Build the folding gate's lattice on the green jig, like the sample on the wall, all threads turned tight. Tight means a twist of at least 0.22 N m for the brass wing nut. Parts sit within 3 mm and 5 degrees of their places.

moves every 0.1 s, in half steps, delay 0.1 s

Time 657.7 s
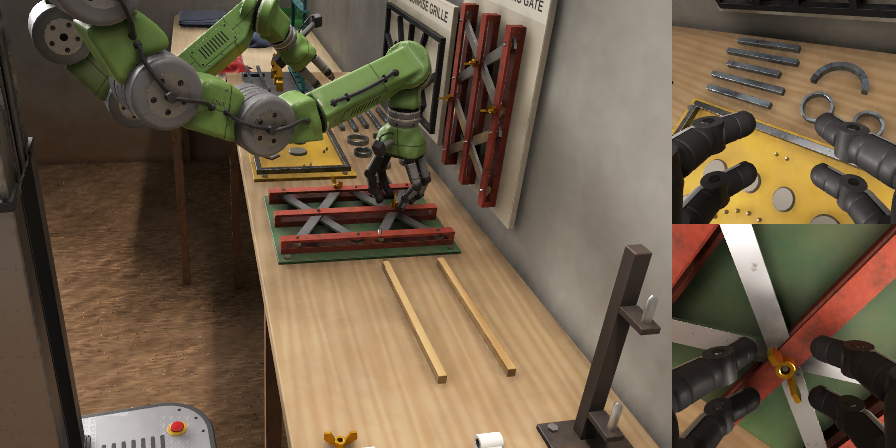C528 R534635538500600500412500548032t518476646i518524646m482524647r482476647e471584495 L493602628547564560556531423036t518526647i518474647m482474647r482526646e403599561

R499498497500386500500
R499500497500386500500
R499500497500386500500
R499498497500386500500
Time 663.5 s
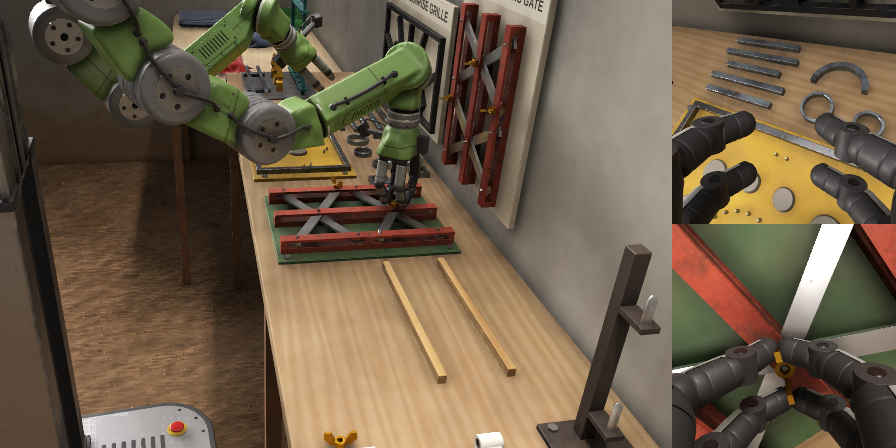C528 R534636538500600499556500583000t518490646i518503644m482511646r482498646e472588495 L493602628547564560556531423036t518526647i518474647m482474647r482526646e403599561

R496494499500610500500
R498494499500608500500
R498494499500594500500
R498494499501576498500
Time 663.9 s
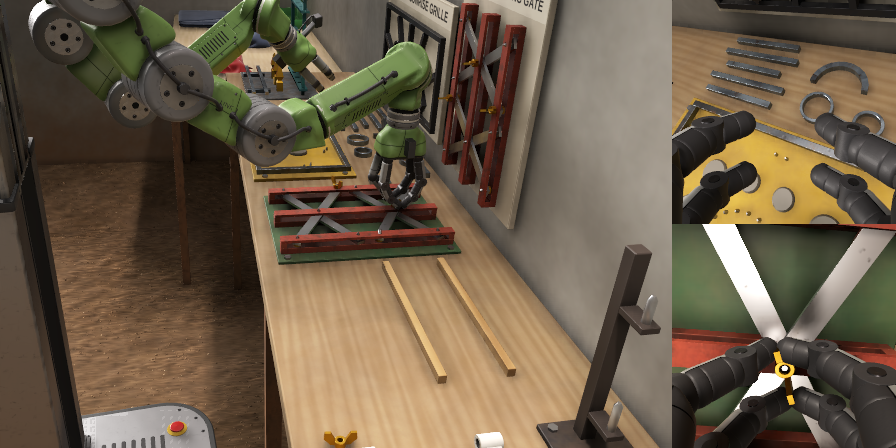C528 R534636538500600499598500521000t518490646i518503644m482511646r482498646e472589495 L493602628547564560556531423036t518526647i518474647m482474647r482526646e403599561

R498494499501544498500
hold
hold
Ri500471480m500465477
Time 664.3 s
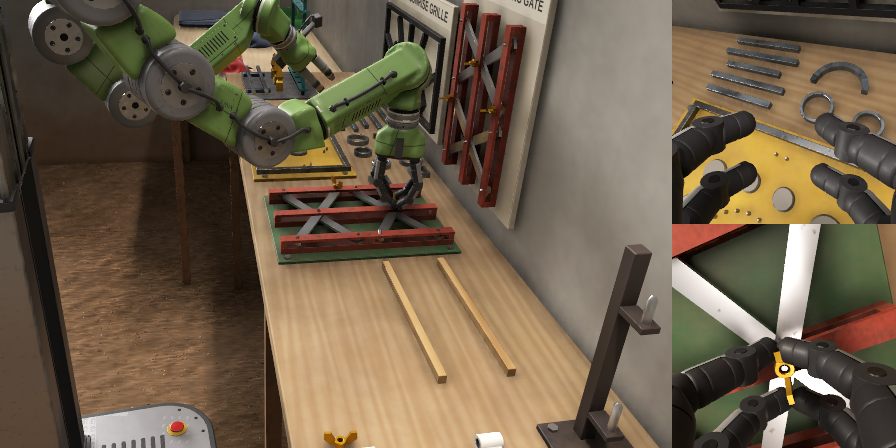C528 R534636538500600500599500485000t518490646i518503644m482511646r482498646e472589495 L493602628547564560556531423036t518526647i518474647m482474647r482526646e403599561

Rt500518490i500477486m500472484r500527482
R498494499500498500500t500506497i500492496m500490496r500510495
R498494499500496500500t500499500i500501500m500501500r500499500
R498496499500494500500t500499500m500501500
R499498497500492500500t500499500i500501500m500501500r500499500
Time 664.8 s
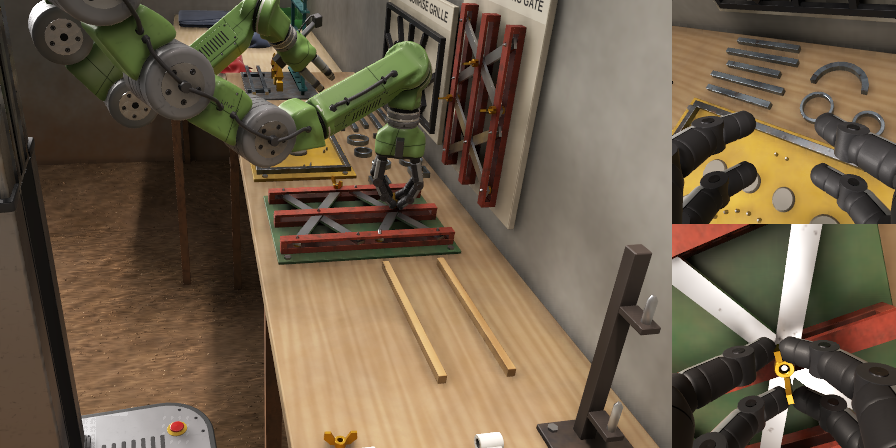C528 R534635538500600500599500487001t518488646i518505645m482513646r482496647e472589495 L493602628547564560556531423036t518526647i518474647m482474647r482526646e403599561

R499500497500490500500t500498499i500501499m500502499r500499499
R499500497500482500500t500494500i500507500m500505500r500494499
R499500497500462500500t500488501i500517501m500511501r500481499
R497500497502440501500i500516501m500510501r500478499
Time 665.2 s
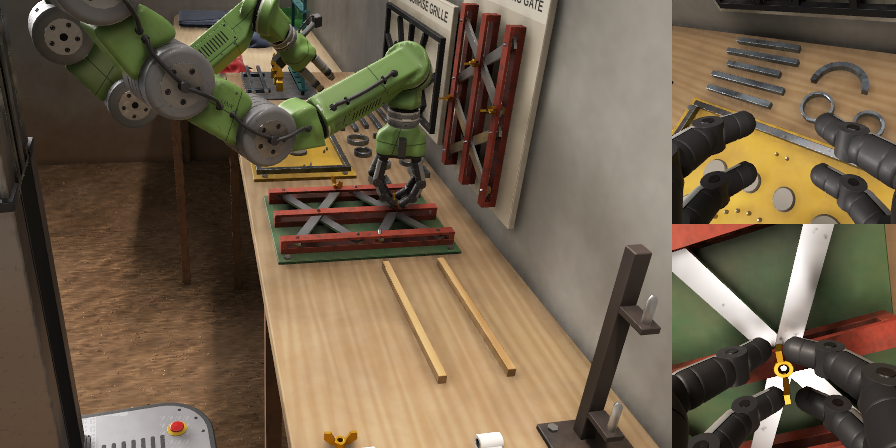C528 R534635538500600499600500498010t518484646i518510645m482516646r482492646e472589496 L493602628547564560556531423036t518526647i518474647m482474647r482526646e403599561

R496500499502418501500t500495500i500511501m500506500r500486500
R496498499500400500500m500502500r500496501
R498498499500390500500
R499500497500388500500
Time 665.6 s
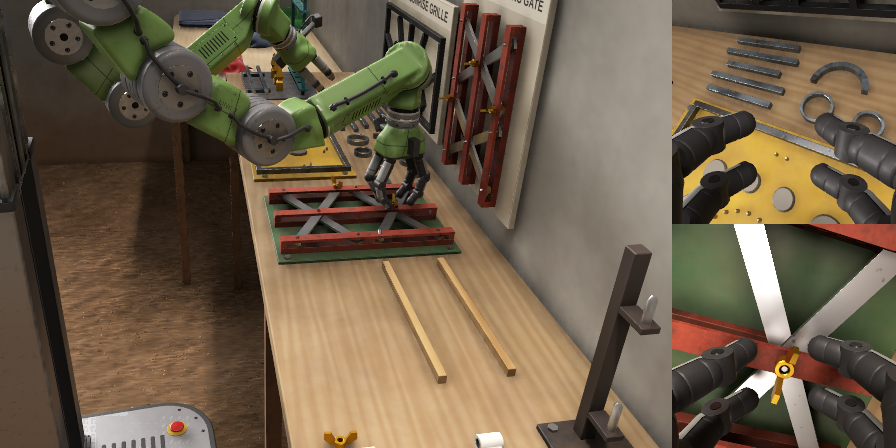C528 R534635538500600500577500563031t518476646i518523646m482524646r482475647e472588495 L493602628547564560556531423036t518526647i518474647m482474647r482526646e403599561

R499498497500390500500
R499498497500390500500
R499498497500390500500
R499500497500388500500
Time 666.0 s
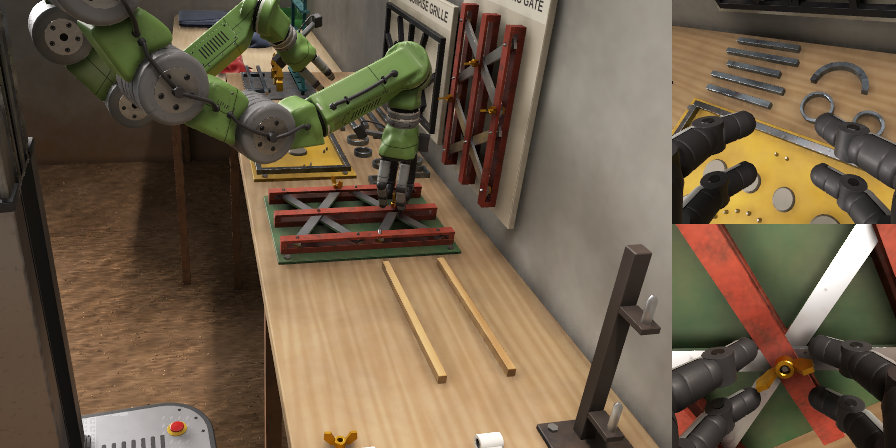C528 R534635538500600500520500598031t518476646i518523646m482524646r482476647e472587495 L493602628547564560556531423036t518526647i518474647m482474647r482526646e403599561

R498498499500388500500
R496498499500388500500
R497498497500390500500
R499498497500392500500
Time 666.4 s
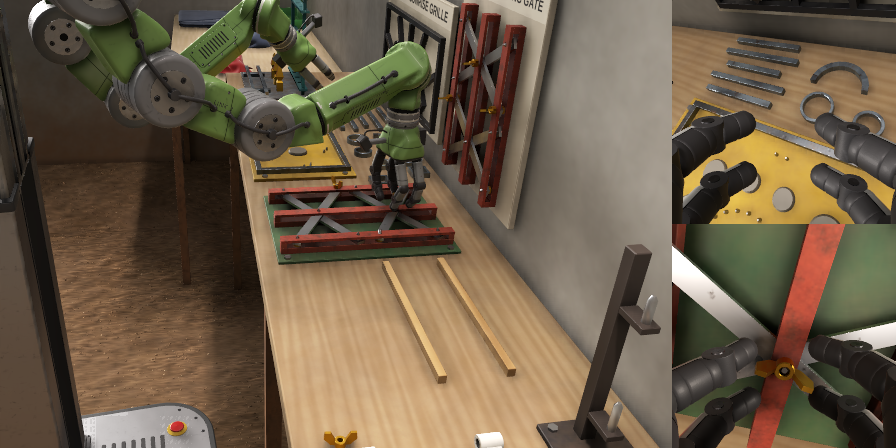C528 R534635538500600500437500578031t518476646i518523646m482524646r482476647e471586495 L493602628547564560556531423036t518526647i518474647m482474647r482526646e403599561

R499498497500406500500
R498498499500424500500
R498498499500456500500
hold
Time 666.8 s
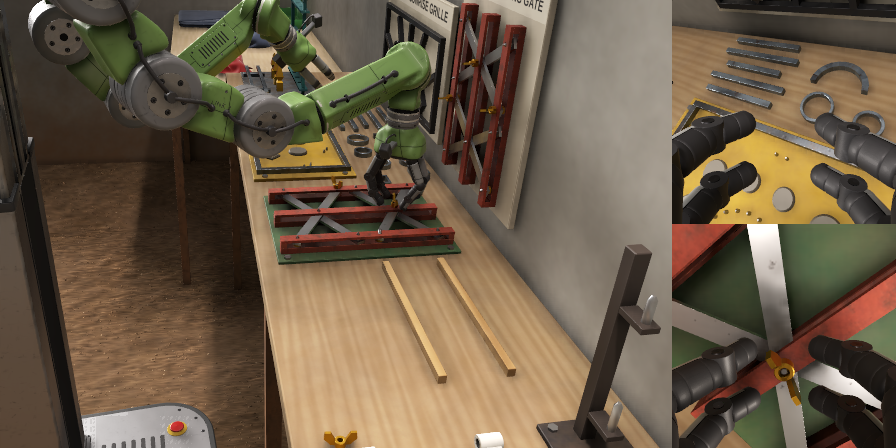C528 R534635538500600500406500535031t518476646i518523646m482524646r482476647e471585495 L493602628547564560556531423036t518526647i518474647m482474647r482526646e403599561

R499500497500498500500
hold
R499498497500494500500t500502500i500498500m500497500r500503499
R499498497500466500500t500504500i500496500m500495500r500506499
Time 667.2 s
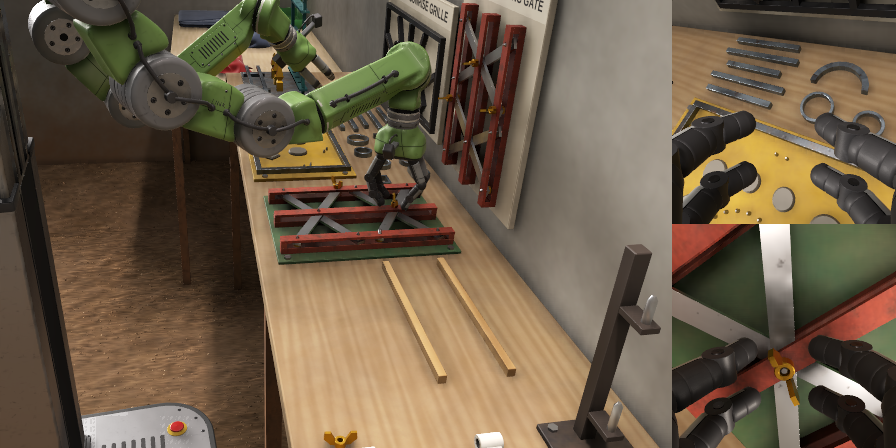C528 R534636538500600500406500533031t518476646i518523646m482524646r482476647e471585495 L493602628547564560556531423036t518526647i518474647m482474647r482526646e403599561

R497498497500434500500r500505500
R496498499500420500500t500504500i500496500m500495500r500504500
R498498499500424500500t500504500i500496500m500495500r500504500
R499498497500440500500i500496500m500495500r500505500
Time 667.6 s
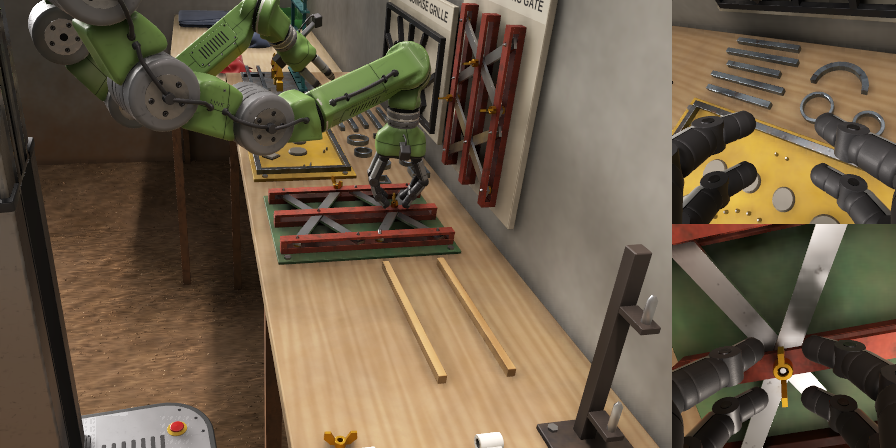C528 R534635538500600499401500483020t518482646i518518646m482517647r482482646e471583495 L493602628547564560556531423036t518526647i518474647m482474647r482526646e403599561

R499498497502460501500t500504500i500496500m500495500
R498498499502480501500t500504500i500496500m500495500r500504500
R500498500i500496500m500495500r500505500
Rt500504500i500496500m500495500r500499500
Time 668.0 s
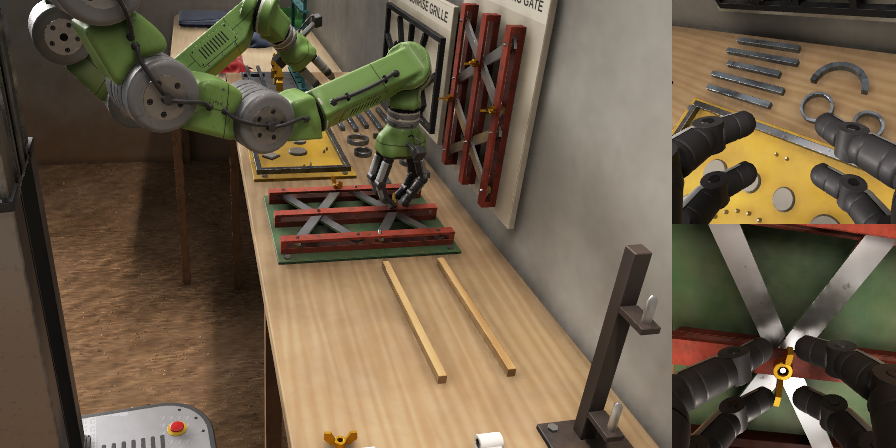C528 R534635538500600500406500465012t518486646i518514646m482512647r482486647e471583495 L493602628547564560556531423036t518526647i518474647m482474647r482526646e403599561

R498498499500504500500t500504501i500501500m500495500r500499500
R498498499500516500500i500501500m500495500
R498498499501532498500t500504500i500501500m500495500
R499500497501552498500t500506500
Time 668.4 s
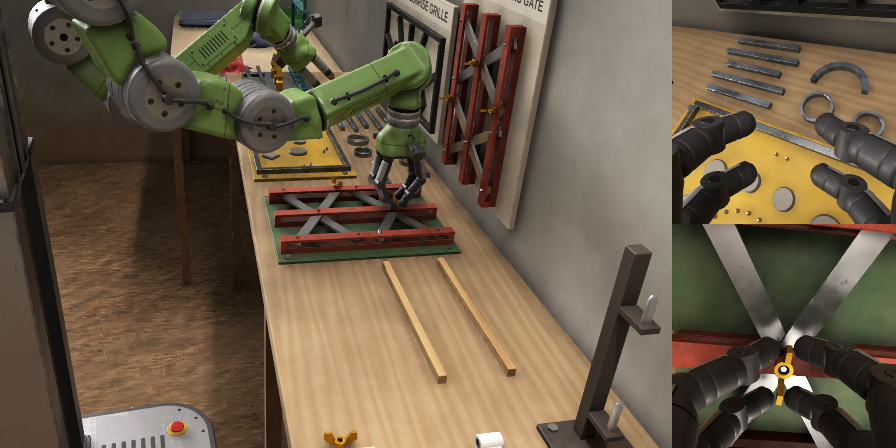C528 R534635538500600500404500472008t518490647i518514647m482507647r482485647e471583495 L493602628547564560556531423036t518526647i518474647m482474647r482526646e403599561

R499500497500570500500t500503498i500495498m500495497r500506498
R499498497500588500500t500510494i500482492m500482490r500518492
R499498497500600500500t500518489i500470484m500471481r500530484
R499498497500606500500t500523485i500468480m500466475r500533479
